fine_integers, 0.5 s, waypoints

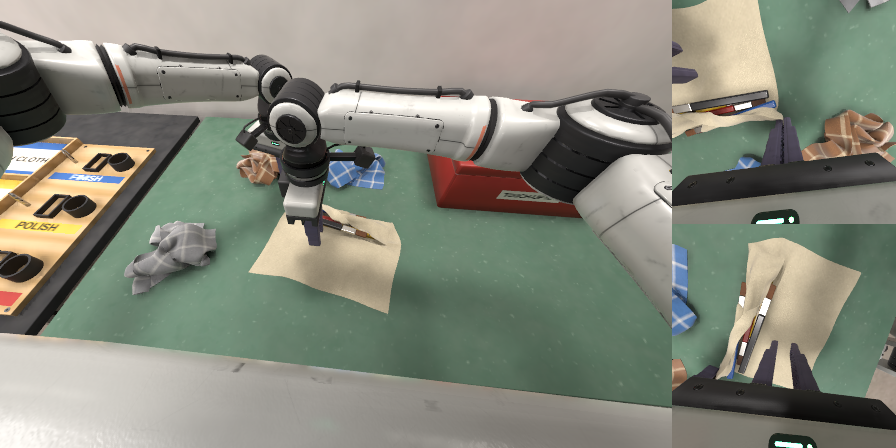R 406 76 859, -1 -1 -100, -100 1 1, 23. L 553 161 831, 0 0 -100, 28 96 0, 2. Base. Head 6 54. Camera 142 7 1270, 58 6 -81, 10 -99 0
40590,7608,85872,21976,-22283,24,2325,55326,16141,83082,4438,31093,56,209,0,0,0,1007,9496

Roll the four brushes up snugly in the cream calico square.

40432,8255,82928,22110,-22368,-58,2326,55336,16141,83065,4450,31089,-64,297,1,-5,-2,1012,9488
